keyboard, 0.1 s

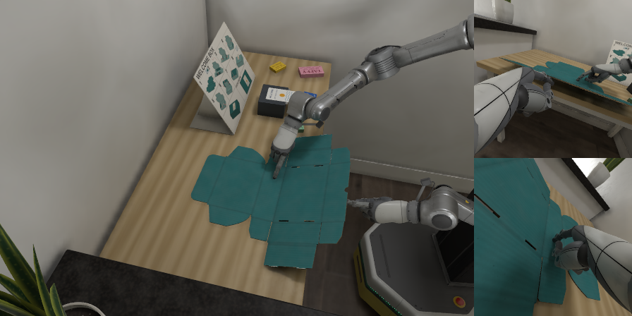R 160 1021 870, -13 99 -3, -51 -9 -86, 0, tips 27 86 102, 31 120 130, 6 44 71, -11 41 63. L 402 967 665, -34 64 69, 93 12 35, 0, tips 27 -85 102, 30 -117 131, 5 -44 70, -11 -40 63. Base. Camera 1806, 0 75 66, 100 0 0

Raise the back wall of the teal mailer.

R> index 0 -1 0 L> a11 r19 w3
